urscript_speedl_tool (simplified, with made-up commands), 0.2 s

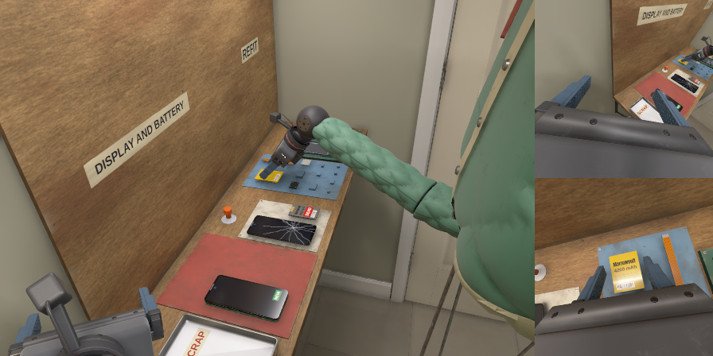R -36 632 1020, -60 77 22, 34 0 94, 66. L -231 383 317, -41 38 83, 91 13 39, 110. Base. Camera 665, -3 55 84, 100 6 0

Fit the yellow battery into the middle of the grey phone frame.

right: speedl(in_tool([-0.005, 0.000, 0.006, 0.00, 0.00, 0.00]), a=5)
right: rq_move(102)
left: speedl(in_tool([0.000, 0.000, 0.000, 0.00, 0.00, 0.00]), a=5)
left: rq_move(0)
set_base([0.000, 0.000, 0.00])
